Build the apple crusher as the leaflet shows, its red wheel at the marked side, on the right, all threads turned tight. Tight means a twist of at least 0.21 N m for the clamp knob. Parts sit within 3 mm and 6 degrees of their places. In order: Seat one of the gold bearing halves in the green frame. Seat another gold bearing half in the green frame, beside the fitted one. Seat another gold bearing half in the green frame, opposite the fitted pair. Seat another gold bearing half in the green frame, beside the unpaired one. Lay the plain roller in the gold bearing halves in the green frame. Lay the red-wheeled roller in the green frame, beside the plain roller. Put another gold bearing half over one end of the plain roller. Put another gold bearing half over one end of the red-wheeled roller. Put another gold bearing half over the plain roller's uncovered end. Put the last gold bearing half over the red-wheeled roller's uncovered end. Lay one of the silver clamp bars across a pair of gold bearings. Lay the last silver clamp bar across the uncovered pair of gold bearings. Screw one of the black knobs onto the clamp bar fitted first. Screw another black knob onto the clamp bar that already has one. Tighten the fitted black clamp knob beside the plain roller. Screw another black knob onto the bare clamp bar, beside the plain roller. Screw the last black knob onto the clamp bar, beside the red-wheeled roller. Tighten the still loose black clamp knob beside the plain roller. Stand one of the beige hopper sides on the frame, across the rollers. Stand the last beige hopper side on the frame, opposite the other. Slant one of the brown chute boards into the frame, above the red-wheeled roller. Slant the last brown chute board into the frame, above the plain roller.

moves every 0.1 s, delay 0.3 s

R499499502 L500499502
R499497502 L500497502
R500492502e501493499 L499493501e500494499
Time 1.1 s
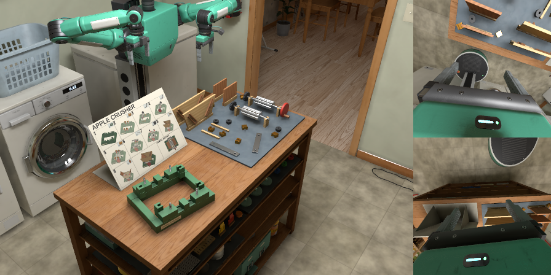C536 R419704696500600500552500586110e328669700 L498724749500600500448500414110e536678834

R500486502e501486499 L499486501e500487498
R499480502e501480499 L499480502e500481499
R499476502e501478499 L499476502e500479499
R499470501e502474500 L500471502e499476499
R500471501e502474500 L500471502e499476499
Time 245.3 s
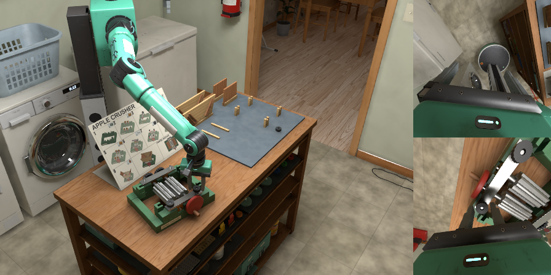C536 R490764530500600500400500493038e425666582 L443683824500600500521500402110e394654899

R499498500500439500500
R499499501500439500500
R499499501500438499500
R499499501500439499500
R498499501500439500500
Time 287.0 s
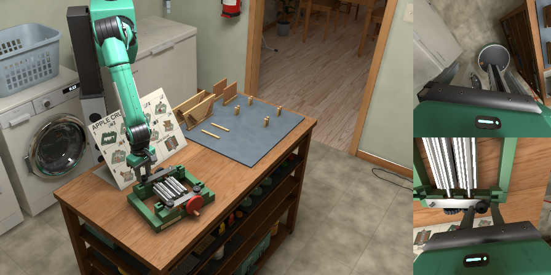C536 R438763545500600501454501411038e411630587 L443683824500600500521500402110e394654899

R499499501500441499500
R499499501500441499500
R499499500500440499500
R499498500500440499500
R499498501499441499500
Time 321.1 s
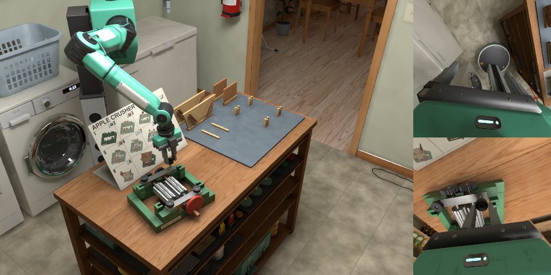C536 R464757563508599491577500564028e388643583 L443683824500600500521500402110e394654899

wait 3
R498499500
R497501500499500500500
R498503500
R499504501
R499504500
R498505500
R498505501
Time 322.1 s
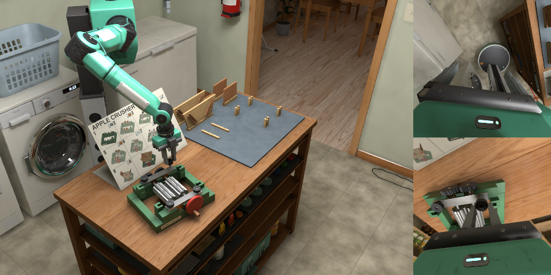C536 R463758563508599490577500564028e389644583 L443683824500600500521500402110e394654899

R499504501
R499504500
R499504500e500505499
R499503501
R499502501
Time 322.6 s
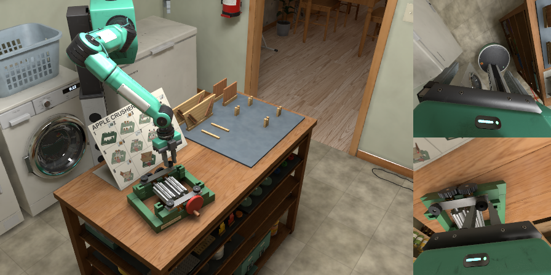C536 R463761563508599490577500564028e391645583 L443683824500600500521500402110e394654899

R499499501
R499499500
hold
hold
hold
hold
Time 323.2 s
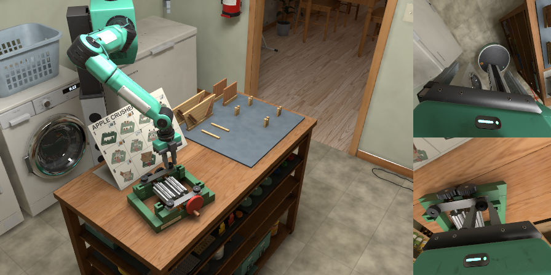C536 R463762564508599491577500564028e391646583 L443683824500600500521500402110e394654899

R499499500500500500512
hold
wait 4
R497500503503481504497
R495500505507463509477
R496500504507468507500
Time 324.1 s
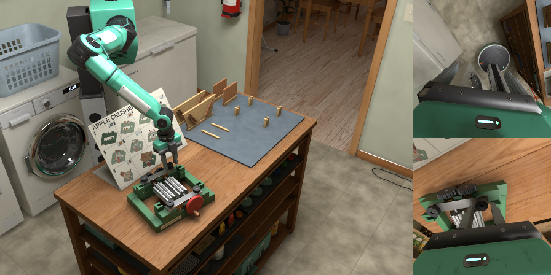C536 R463762563508599491577500564040e391646583 L443683824500600500521500402110e394654899

R497500502503486503500
hold
R498500501500501500500
R498500501500519501500e499501500
R498500501500543501500
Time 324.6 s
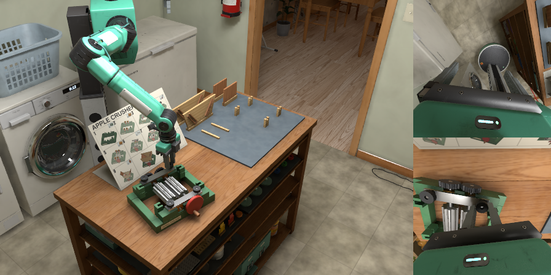C536 R463763565501600500548500588029e393648582 L443683824500600500521500402110e394654899

R498500501501557500500
R498500501500560500500e505497500
R498500501500561500500
R498500501501560500500
R498500501501561500500
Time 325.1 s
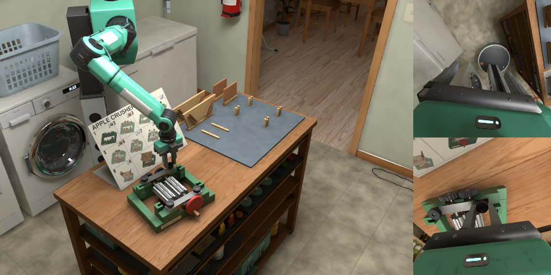C536 R462763564501600500590500544029e394647582 L443683824500600500521500402110e394655899

R498500501500561500500e506498500
R498500501500561501500
R499500501501561500500
R499500501501561500500e506496501
R499500501500560501500
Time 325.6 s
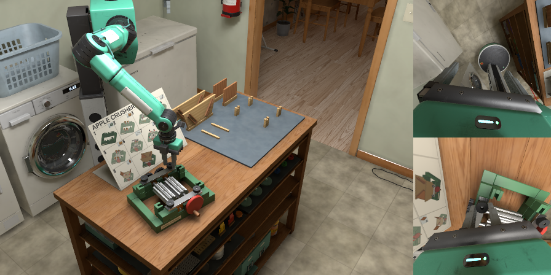C536 R462763564501600499581499441029e396644582 L443683824500600500521500402110e394654899

R499500501500560501500
R499500501500560500500e507495501
R499500501500560500500
R499500500501560500500
R499500500500560500500e507495501
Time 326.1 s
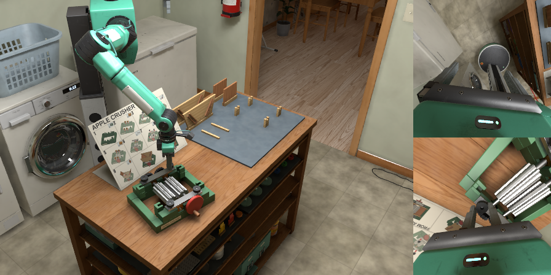C536 R462763565500600499485499401029e399641583 L443683824500600500521500402110e394655899

R499500500500561500500
R498500500500560500500
R498500500500560500500
R498500500500560500500e509494502
R498500500500560500500
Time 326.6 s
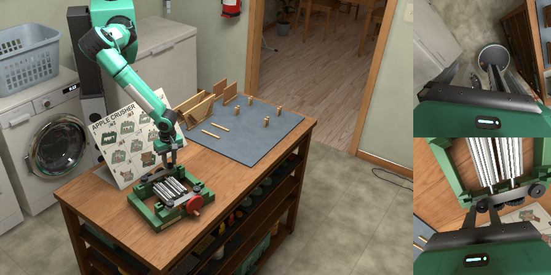C536 R462763565500600500405500467029e404638584 L443683824500600500521500402110e394654899

R498500500500561500500
R498500500500560501500e512494503
R497500500500560501500
R497500500500559500510
R497500500501541500509
